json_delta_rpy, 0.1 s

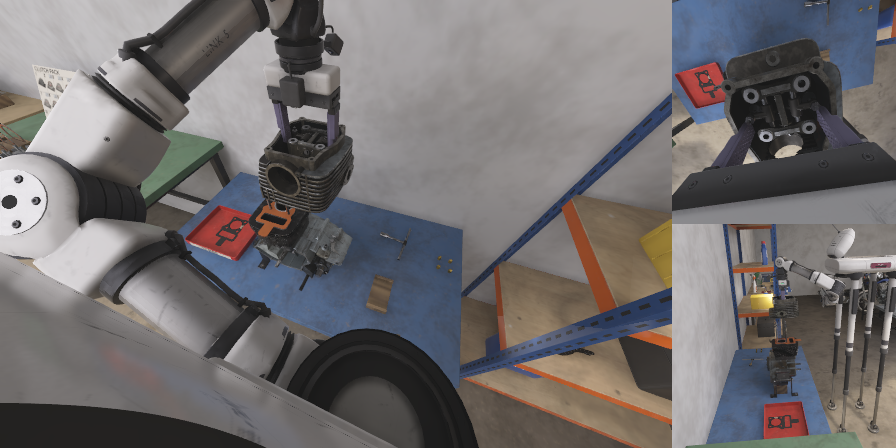R 600 224 565, 0 0 -100, -1 -100 0, 87. Base. Head 21 50. Camera 243 29 792, 60 23 -77, 36 -93 0

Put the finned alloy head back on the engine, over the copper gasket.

{"arm": {"position": {"x": 1.9, "y": 22.7, "z": -0.5}, "grip": 1.00}}
